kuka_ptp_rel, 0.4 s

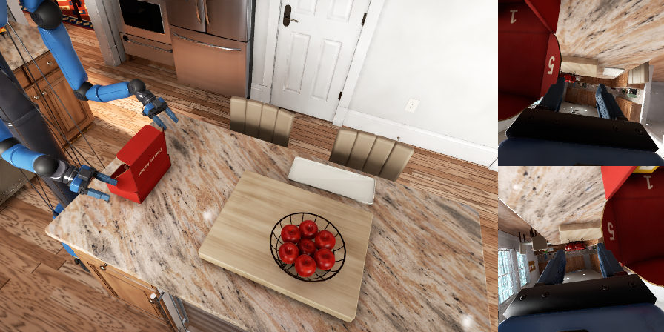R joints 10 -2 114 27 -56 -29, 594 -219 194, 84 24 -48, -27 96 0, 60. L joints 7 -2 114 25 -55 -27, 598 197 194, 84 -25 -48, 29 96 0, 59. Torso joints 830. Base. Camera 1301 -685 1123, -22 63 -75, 93 37 4

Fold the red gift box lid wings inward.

R: PTP_REL {A1 -1.59, A2 -2.14, A3 2.41, A4 2.43, A5 -1.74, A6 -2.71}
R: GRIP(60.2)
L: PTP_REL {A1 -1.50, A2 -2.23, A3 2.35, A4 3.03, A5 -1.49, A6 -3.18}
L: GRIP(59.8)
